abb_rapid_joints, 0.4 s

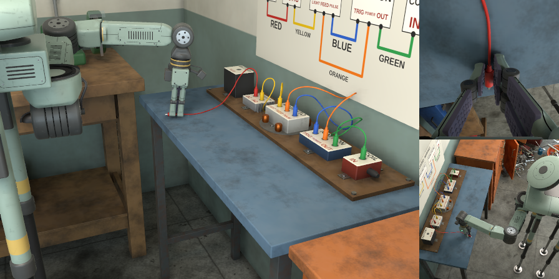R joints -89 109 89 103 71 93 -3, 596 291 21, -12 2 -99, -19 -98 0, 12. Torso joints 589. Base. Camera 235 -1085 542, 30 86 -41, 94 -33 -1
MoveAbsJ [-89.0,108.9,89.1,103.2,70.8,93.3,-2.7], vmax, fine, tool0;
g_MoveTo 11.6;
Set_torso [589.3];
Set_base [0.0,0.0,0.0];

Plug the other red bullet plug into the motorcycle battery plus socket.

MoveAbsJ [-89.0,110.6,87.0,101.8,68.8,95.3,-2.0], vmax, fine, tool0;
g_MoveTo 0.0;
Set_base [-0.1,0.0,0.0];
